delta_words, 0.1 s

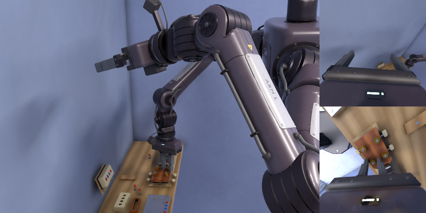R 7 695 1340, 0 100 0, -82 0 57, 25. L -92 163 831, -71 29 64, 66 -5 75, 110. Base. Camera 1592, -1 31 95, 100 3 0

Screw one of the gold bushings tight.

R right 0 ccw 3 close 25 L right 0 tipaway 0 B500500500
